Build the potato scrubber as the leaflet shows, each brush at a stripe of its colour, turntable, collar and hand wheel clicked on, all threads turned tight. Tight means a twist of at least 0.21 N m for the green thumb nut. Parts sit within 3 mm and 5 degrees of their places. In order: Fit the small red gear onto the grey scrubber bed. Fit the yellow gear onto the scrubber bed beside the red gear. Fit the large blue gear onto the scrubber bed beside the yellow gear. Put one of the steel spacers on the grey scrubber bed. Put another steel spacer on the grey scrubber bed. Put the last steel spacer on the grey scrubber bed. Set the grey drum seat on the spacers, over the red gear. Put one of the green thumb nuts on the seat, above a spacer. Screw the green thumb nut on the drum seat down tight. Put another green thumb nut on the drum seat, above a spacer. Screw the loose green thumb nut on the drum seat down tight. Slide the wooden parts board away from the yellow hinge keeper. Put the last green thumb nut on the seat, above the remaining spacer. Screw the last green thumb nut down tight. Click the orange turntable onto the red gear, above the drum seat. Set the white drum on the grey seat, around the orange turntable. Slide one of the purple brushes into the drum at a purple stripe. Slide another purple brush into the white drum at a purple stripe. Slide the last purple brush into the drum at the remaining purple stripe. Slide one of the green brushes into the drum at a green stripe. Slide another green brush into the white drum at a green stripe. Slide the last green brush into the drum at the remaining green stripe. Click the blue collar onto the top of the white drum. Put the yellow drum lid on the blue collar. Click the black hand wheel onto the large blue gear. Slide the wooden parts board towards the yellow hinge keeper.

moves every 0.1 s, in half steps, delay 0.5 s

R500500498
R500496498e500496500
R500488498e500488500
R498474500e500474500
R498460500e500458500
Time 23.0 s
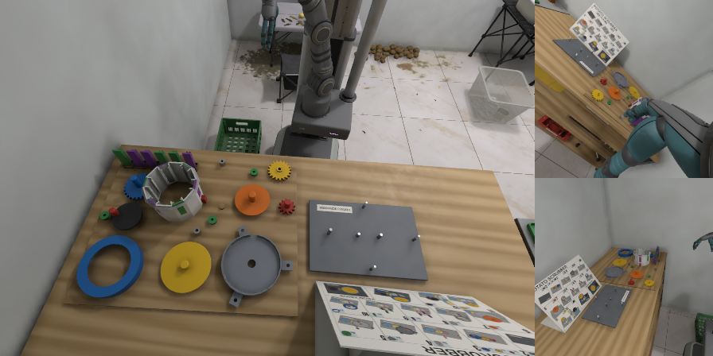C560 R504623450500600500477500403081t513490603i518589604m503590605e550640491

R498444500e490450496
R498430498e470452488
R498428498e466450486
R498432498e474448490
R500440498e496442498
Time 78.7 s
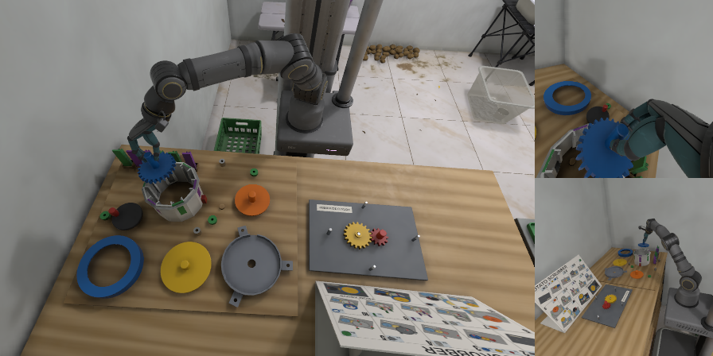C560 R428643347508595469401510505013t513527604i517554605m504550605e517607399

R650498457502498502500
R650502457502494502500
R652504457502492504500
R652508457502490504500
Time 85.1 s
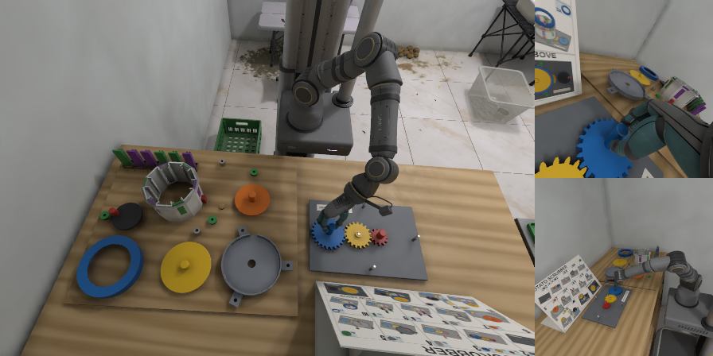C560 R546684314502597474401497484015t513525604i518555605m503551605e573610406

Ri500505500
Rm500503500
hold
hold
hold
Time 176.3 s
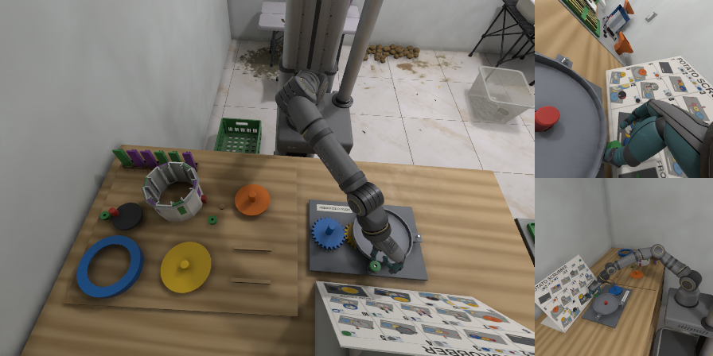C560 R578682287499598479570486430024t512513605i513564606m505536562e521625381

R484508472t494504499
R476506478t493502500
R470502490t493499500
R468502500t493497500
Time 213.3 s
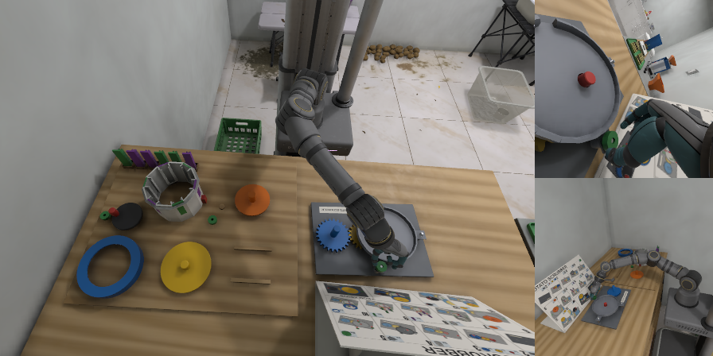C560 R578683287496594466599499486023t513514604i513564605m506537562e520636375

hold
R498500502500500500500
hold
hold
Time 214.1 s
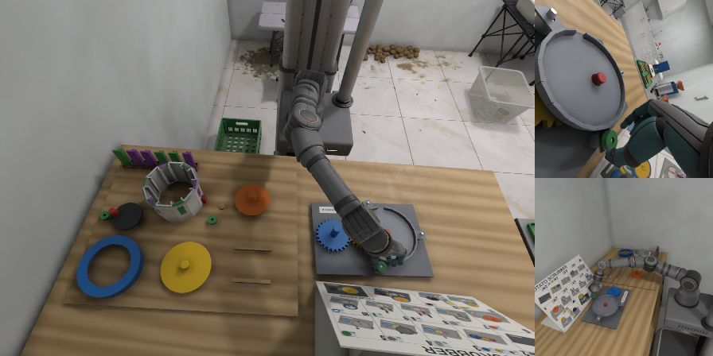C560 R578683287504594466600499509023t513514604i513564605m506537562e525643372

hold
R494508500
hold
hold
hold
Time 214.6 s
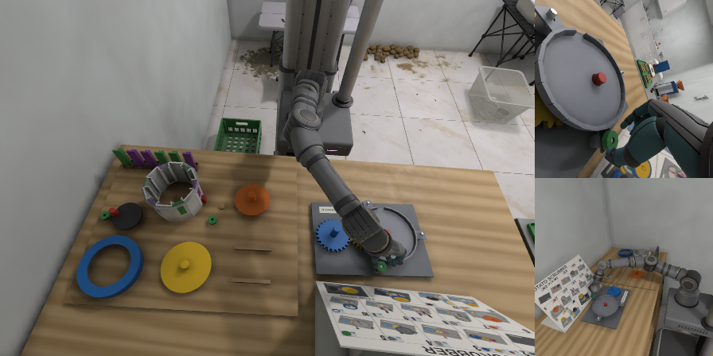C560 R578683287504594466600499509023t513514604i513564605m506537562e525643372

Rt500503500i500495500
Rt500504500i500494500
Rt500504500i500494500
Rt500504500i500494500
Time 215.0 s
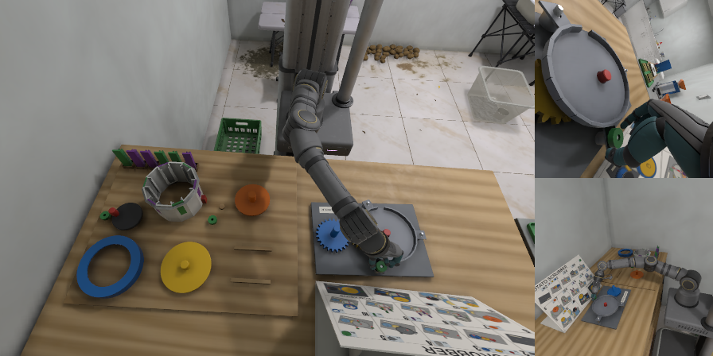C560 R577685287503594466600500509023t513514604i513564605m506537562e525644372

Rt500504500i500494500
Rt500504500i500494500
Rt500501500i500499499
R498500500t501513497i502485495
Rt503531487i506468484m500500498
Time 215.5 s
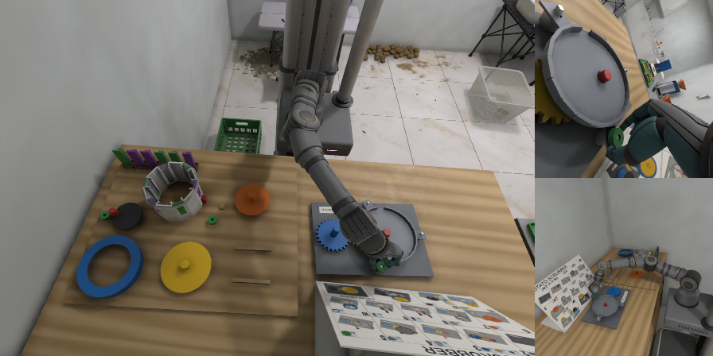C560 R577685287503594466600500509018t513517604i513559606m506537562e525644372

Rt506545474i510457470m500500497
R498498500500506500500t507545472i510457468
R500498500500518500500t508545472i510456467m500500497
R500498500500532500500i510456468m500500497e470480512
R502498500500542500500
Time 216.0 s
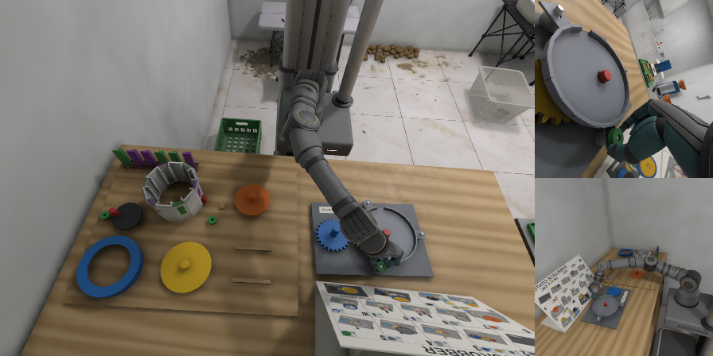C560 R577685287503594466600500509012t512521604i513555605m506537562e525644372

R502498500498546500500m500500497
R502498498498548500500
R502498498498550500500
R500498498500550500500t514544472m500500498
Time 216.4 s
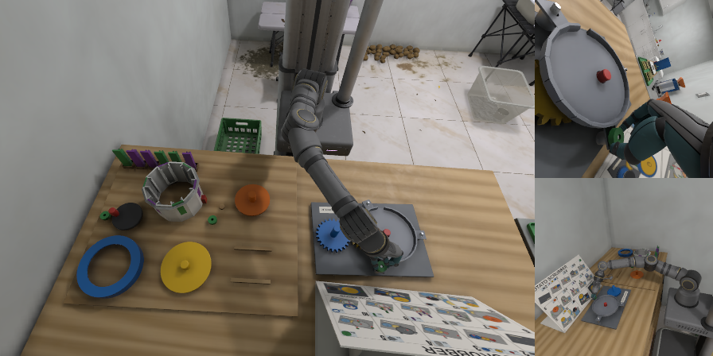C560 R577685287502594466600500505010t511523604i513555605m506537559e524643372

R500496496500548500500
R496500496500540502500t515539474i508457468m500501498
R496500496500530500500
R494498496500522500500
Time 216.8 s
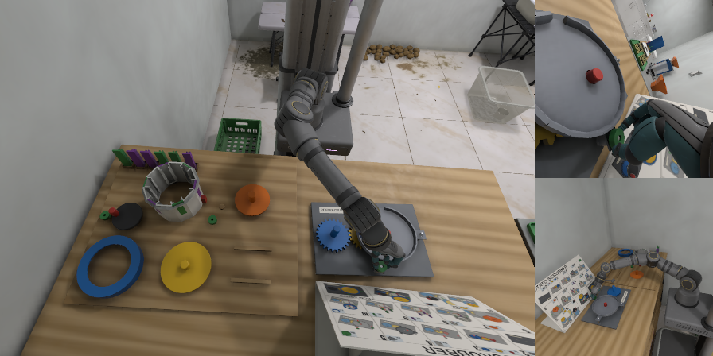C560 R577685287494594467598500482010t506523603i514554605m506537555e519639375

R494498496500518500500t519540474i508460470
R494496498500518502500
R494496498498520502500i507462471
R494496498500528502500
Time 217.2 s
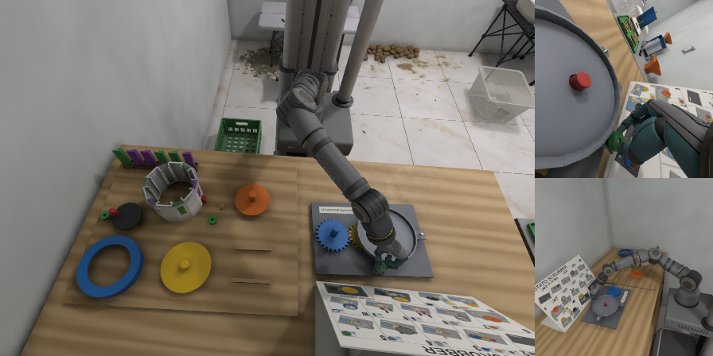C560 R578685288486594469591500458003t500528601i515549604m506538553e521630378

R494496498500538502500
R496496498500544502500t520540475i508463471
R496496498500548502500
R496496500500550502500
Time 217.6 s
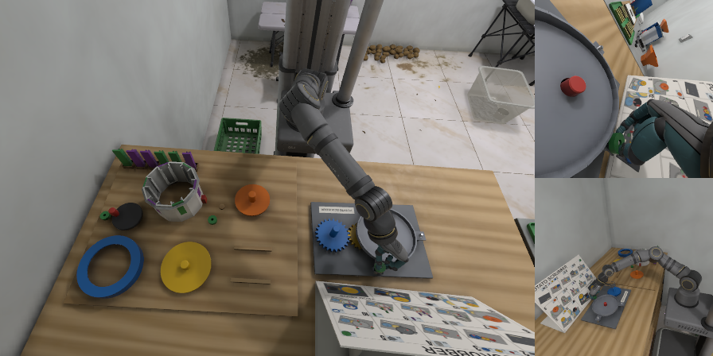C560 R578685287484594471587500451002t499528601i515547603m506538553e522628378

R494494500500548502500e554474512
R494494500500540504500
R494494502500530504500
R494494502498524504500
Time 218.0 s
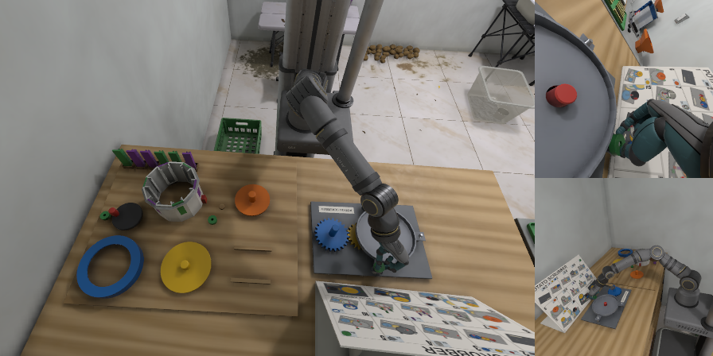C560 R578686287479594474577500436001t496528600i515545603m506538553e527623380

R488496504500520504500t512518488i506478481
R498496500500518502500t508512494i500497502
R500498498500514502500t502477515i492533525m500497508
R500498498500510500500t502479513i494528521m500497510
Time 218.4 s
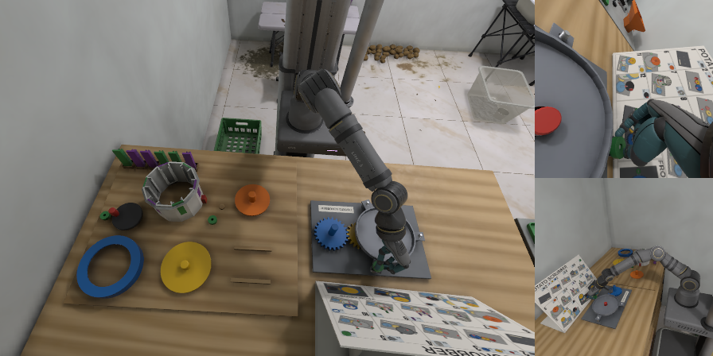C560 R578686287474595480560499420000t494534598i516541601m506538553e534619382

Ri495524515
Rt504489506
R494506500t504490505
R498500498500500500500t504491504
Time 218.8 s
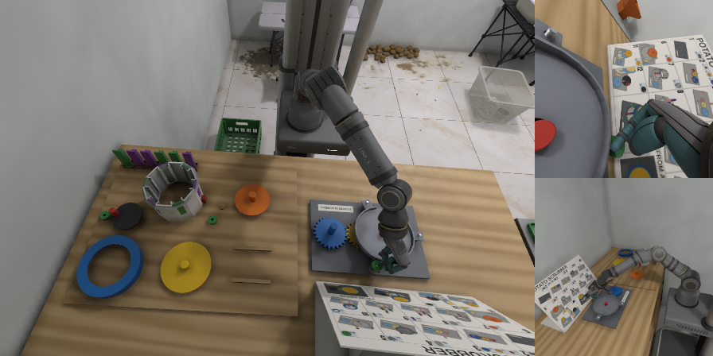C560 R577685287471594483550500414000t510551594i519518590m506539554e539618382

Rt504493504
Rt505497501i499506503
Rt507516491i502488492m500500498
Rt510530477i506475477m500500497
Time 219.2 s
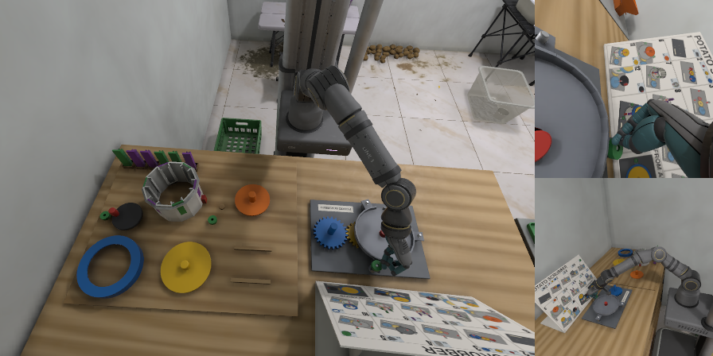C560 R578684287470594483549500413000t509543601i517529599m506537562e540618382

R496498500t512533472i508472471
R498488500t511528476i506478476m500500497
R498480502t510523481i503489489m500500498
R498474500t509520484i502491492m500500498
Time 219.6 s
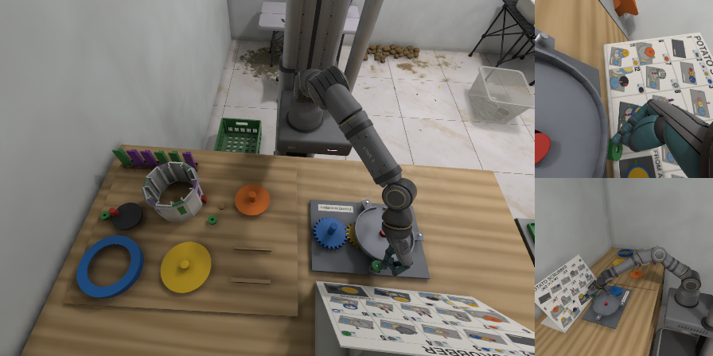C560 R578684287470594483548500413000t508543601i516530600m506537562e540618382

R498476500t508518486m500500498
Rt507517487i503488488m500500498
Rt506513491i503490490m500500497
Rt504507496i502494495
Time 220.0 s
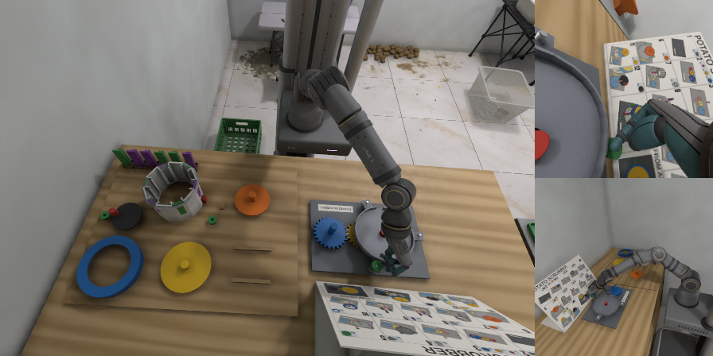C560 R578683287470594483549500413000t510554593i520517589m505540559e540618383

Rt502501500i501500501m500499497
Rt502496502i500506505m500499497
Rt501491505i500510507
Rt499491504i500512507m500500499
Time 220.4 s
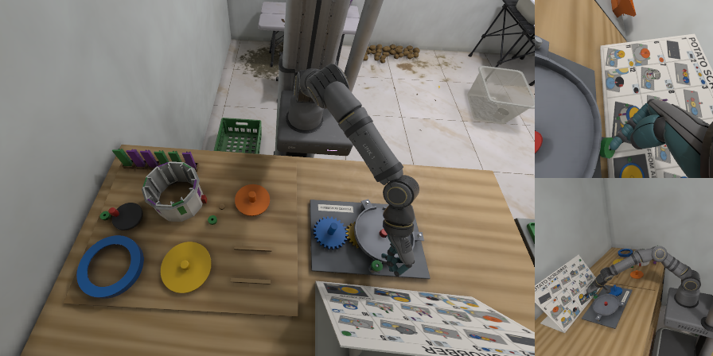C560 R578680287470594483548500413000t511556593i519519593m505543559e540617383

Rt498482506i500522510m500498500
Rt502468507i502531510m500495504
Rt501467505i498533506m500494506
Rt502475502m500495505
Rt501487500i498513499
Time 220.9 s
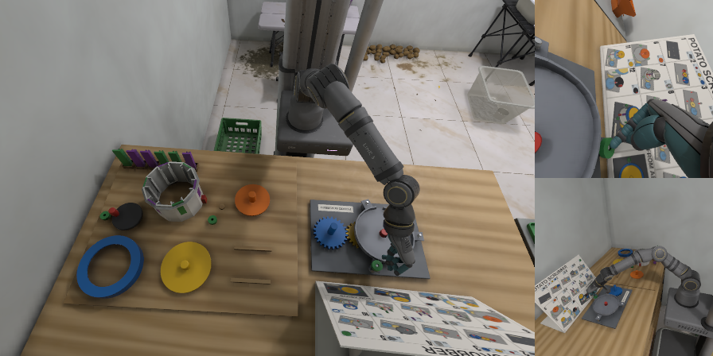C560 R578680287470594483549500413000t510552595i517523596m505543557e540617383

Rt501495501i498504499
Rt501499501i498501499
Rt501500501
Rt502501500i499500499
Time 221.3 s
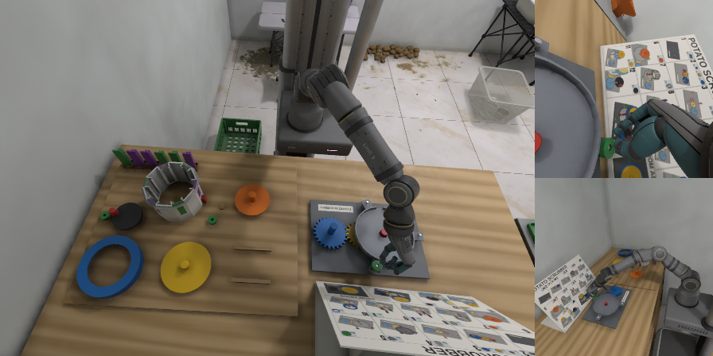C560 R578680287470594483549500413007t509526603i517553607m505539560e540617383

hold
Rt502501501i499499499
hold
hold
hold
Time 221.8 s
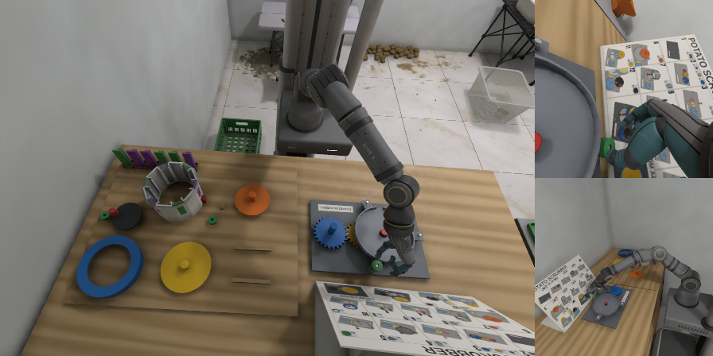C560 R578680287470594483549500413024t511514604i514564606m505537562e540617383

R486508504500498500500
R474516506500496500500
R472518506500482500500
R480512506500468500500
R488506504500454500500
R494502502500448500500
R496500502500446500500
R496498500500446498500
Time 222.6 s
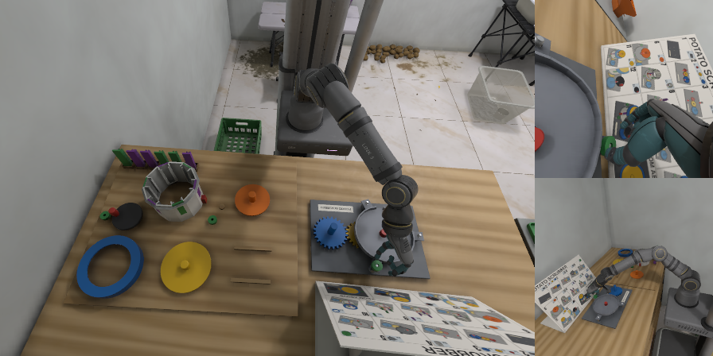C560 R577681287470594483549500413023t513515605i513564605m505537562e539617383

R496496500500446498500
R494496500500444498500
R494498502500444500500
R494500502500444500500
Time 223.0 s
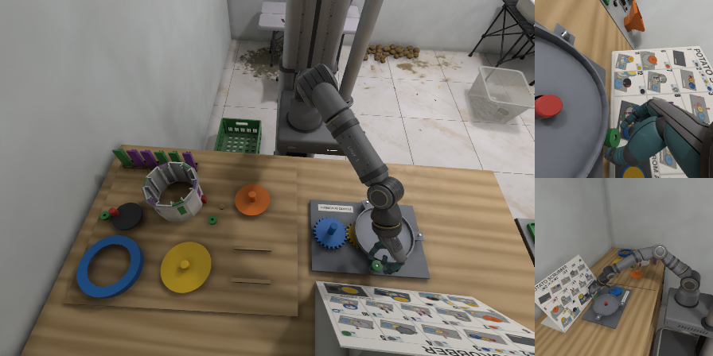C560 R574683288474594478565500424023t513515605i513564605m505537562e532618383

R496500502498444500500
R496500500500446498500
R496500500500446500500
R496498500500446500500
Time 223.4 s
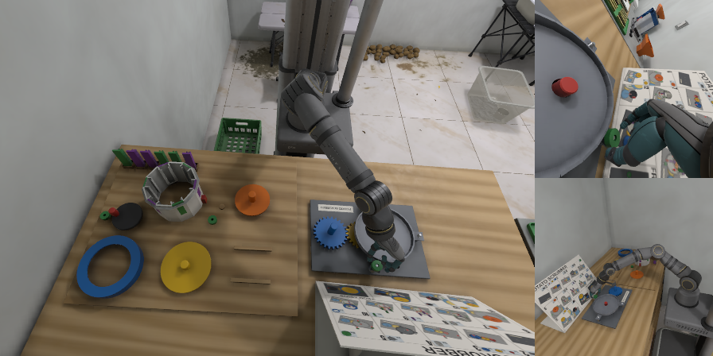C560 R574683288483594471586500449023t513515605i513564605m505537562e521626380

R498498500500446500500
R496498500500450500500
R498500500500464500500
hold
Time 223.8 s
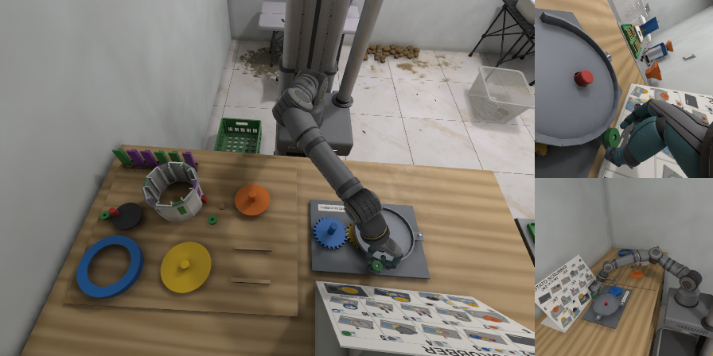C560 R574683288490594467596500472023t513515605i513564605m505537562e518633378

R500500502
hold
hold
R498508500
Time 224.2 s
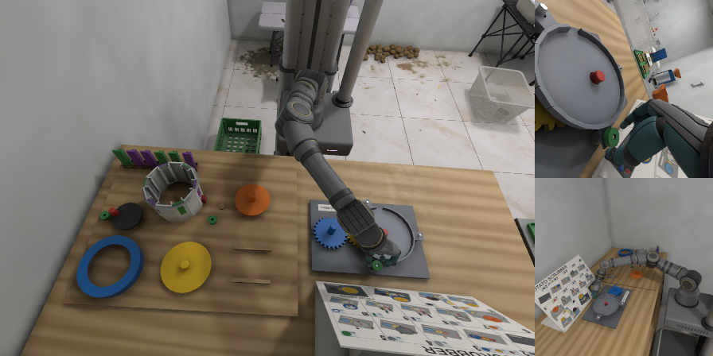C560 R574683288500594466600500500023t513515605i513564605m505537562e520640374

R498514500
R498516500
hold
hold
hold
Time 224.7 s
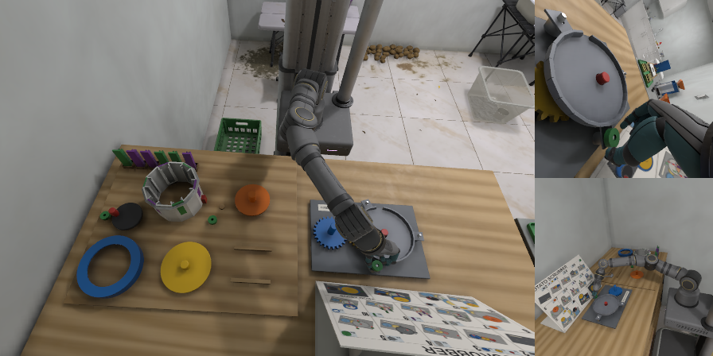C560 R574683288503594466600500509023t513515605i513564605m505537562e523642373

hold
Rt500503500i500497500
Rt500505500i500495500
Rt500505500i500495500
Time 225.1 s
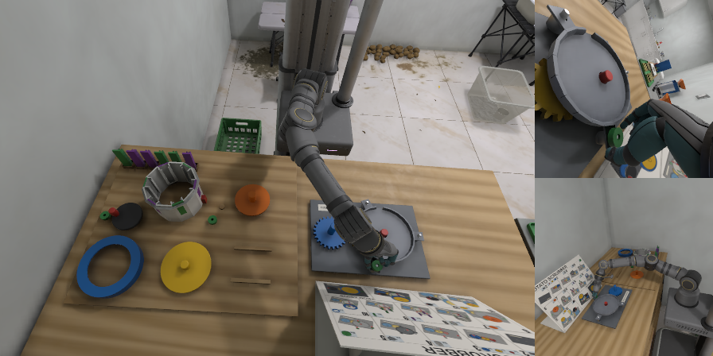C560 R574685288503594466600500509023t513515605i513564605m505537562e522643373

Rt500505500i500495500
Rt500505500i500495500
Rt500505500i500495500
Rt500501500i500499500
Rt502519494i503481494m500500499
Rt504536482i506465481m500500497
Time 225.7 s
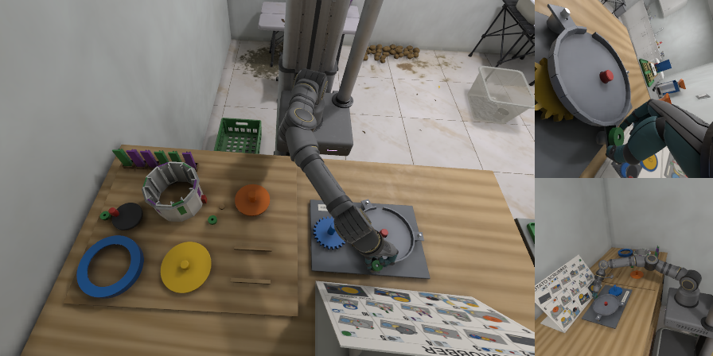C560 R574685288503594466600500509017t513519605i513559605m505536562e522643373

Rt507546470i509456468
R500498502500502500500i508457469m500500497
R500498502498514500500t508545471i509457469m500500497
R502498502498530500500e470480514
R504498502500544500500m500500497
R504498500500550498500
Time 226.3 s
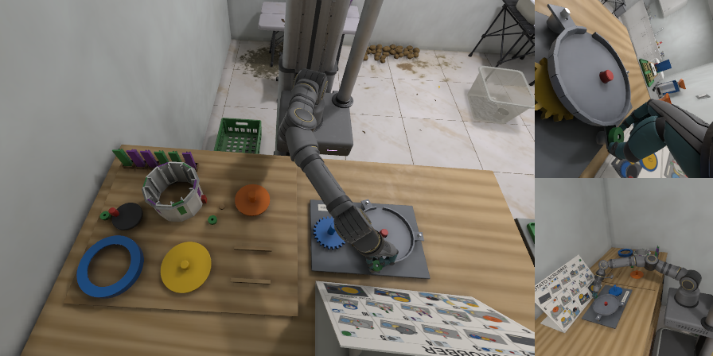C560 R574685288503594466600500509010t513523604i514555605m505537560e522643373

R502496500500554498500
R502496498500554500500t512544470m500500498
R502496498500554500500
R502496496498554500500
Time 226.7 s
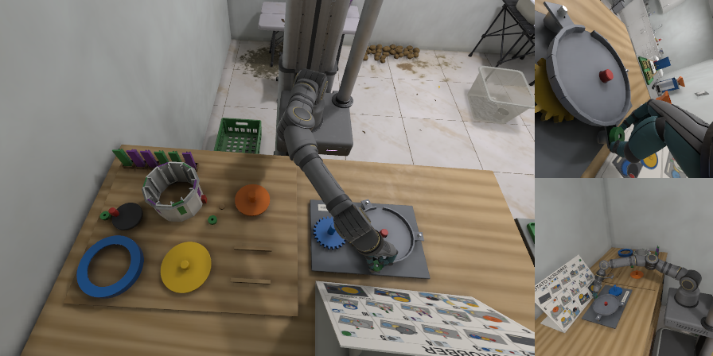C560 R574685288501594466600500504009t511525604i514556605m505537557e520642374

R500496496498546502500t518545470i508458472m500501498
R498494496498536502500
R496494496498526502500t521545469i507460473
R496494498500522502500
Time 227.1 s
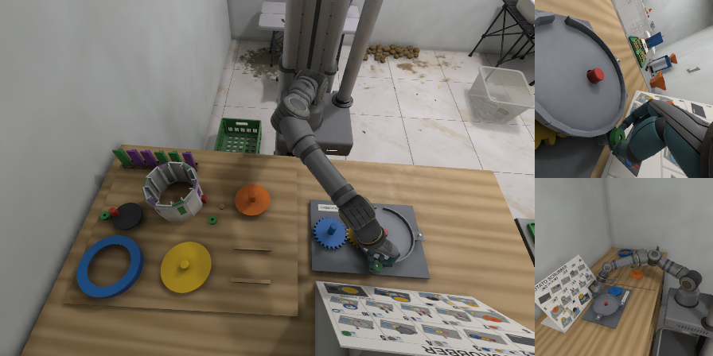C560 R574686288492594468597500474009t505524604i515555604m505537555e517634378

R496494498500522502500
R496504500500496500500t517538475i506461472
R496502500
R494502500500488498500
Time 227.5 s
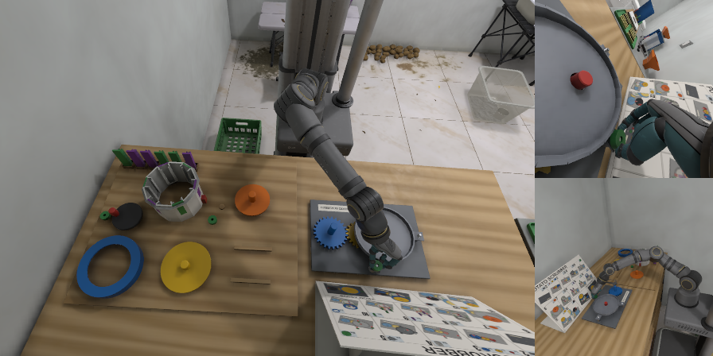C560 R575686288486594470589499455008t502525603i515553603m505537553e519628379

hold
hold
Rt513528487i503473485
Rt503507499i500493498
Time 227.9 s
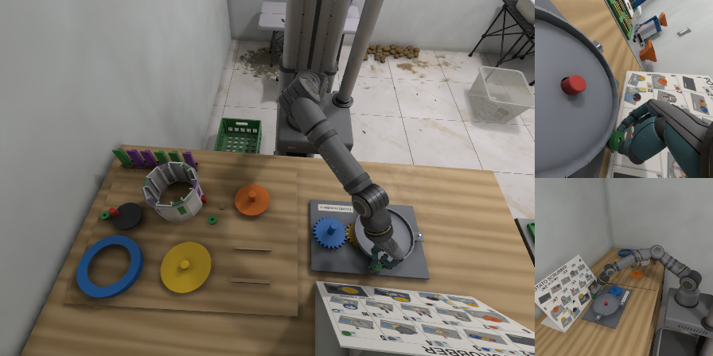C560 R575685288482594471585500447001t500530601i516550603m505538553e522625380

Rt500499500i500501500
Rt500499500i500502500
Rt501498500i500502500
Rt501497500i500502500
Rt505489501i500508501m500499502
Rt510482503i498515501m500499506
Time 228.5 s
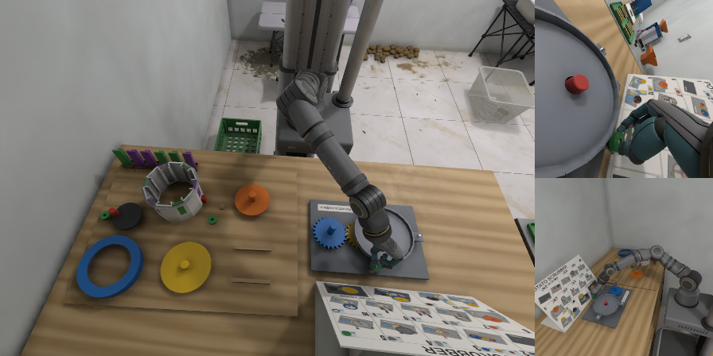C560 R575685288484594470587499452002t500529601i515550603m505538553e521627380

R498502500t515481503i498514501m500499507
Rt517482503i498507500m500499506
Rt513491501i499500500m500500504
Rt502502501i499497500m500500503
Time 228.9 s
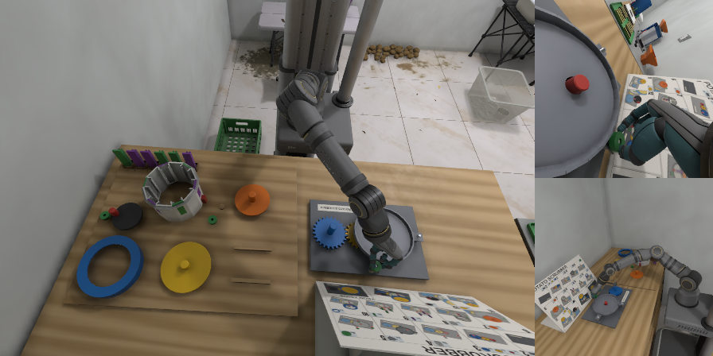C560 R575685288484594470588499452005t499528601i515553604m505538553e520627380

Rt497506501
hold
Rt498504500
hold
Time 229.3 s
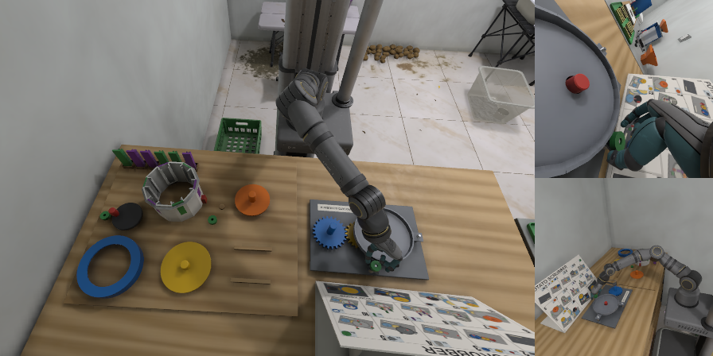C560 R575686288484594470588499452028t512511604i513567605m505536559e520627380

hold
hold
R494498498500488502500
R488496496498474502500
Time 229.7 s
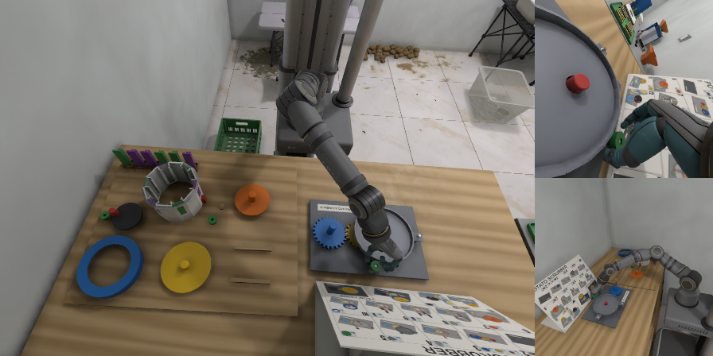C560 R575686288485594470588499452024t513513605i512564605m505536562e520627380

R486496496498462502500
R490496498498456500500
R494498500500454500500
R496500502500454500500
R496500502500454500500
R496500500500456500500
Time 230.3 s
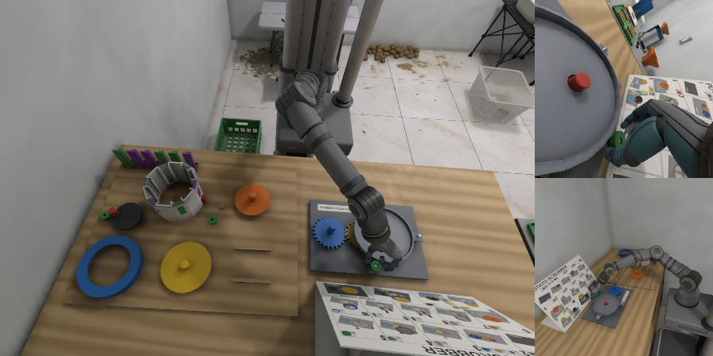C560 R574685288485594470590500456023t513515605i512564605m505536562e520628379

R496500500500468500500
hold
hold
hold
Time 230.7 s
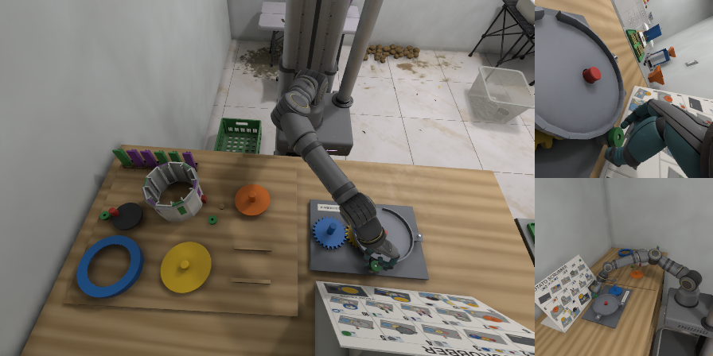C560 R573685288492594466597500478023t513515605i512564605m505536562e517635377

hold
hold
R500498500502500500500t499504500i500496500
hold
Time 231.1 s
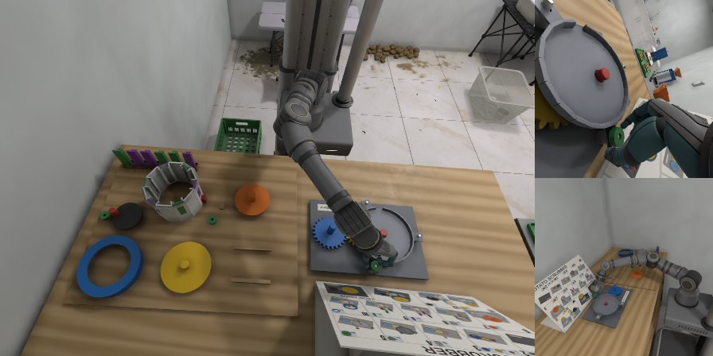C560 R573685288499594465600500497023t513515605i512564605m505536562e519641374

Rt499504500i500496500
Rt500504500i500496500
Rt500504500i500496500
Rt500504500i500496500
Rt500505500i500496500
Rt500501500i500500501
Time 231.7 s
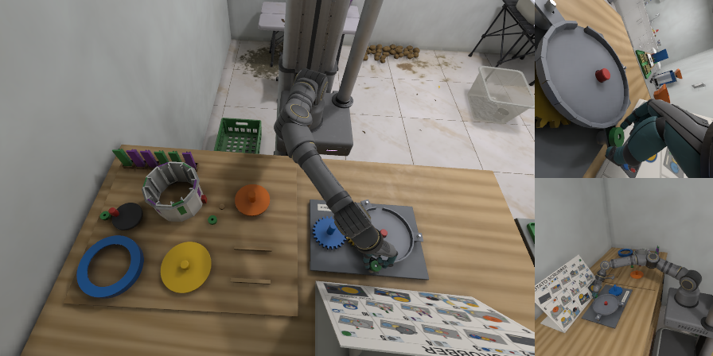C560 R573685288499594466600500498020t513517605i512562605m505536562e519641374

R500500500500502500500t502519494i503483494m500500499
R500500500500516500500t504536483i506466483m500500498
R502500500500530500500t507546471i509457470m500500497
R502498502500544500500i508459471
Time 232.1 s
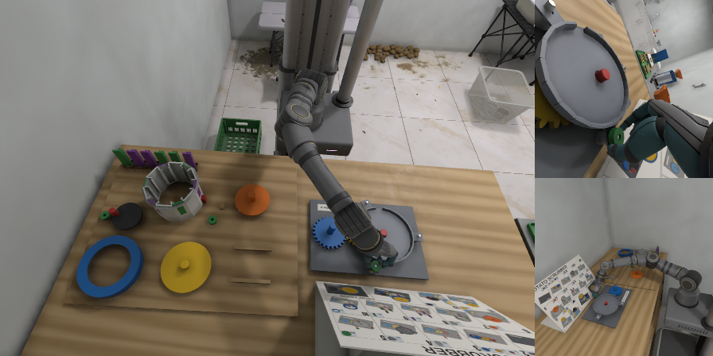C560 R573685288499594466600500498014t512521605i513558605m505536562e519641374

R502498500500550500500t509546470i508458470m500500497
R502498500500552500500t511545470i508459471
R502496498498550500500i508459472m500500497e508450520
R500496498498538500500t515546469
hold
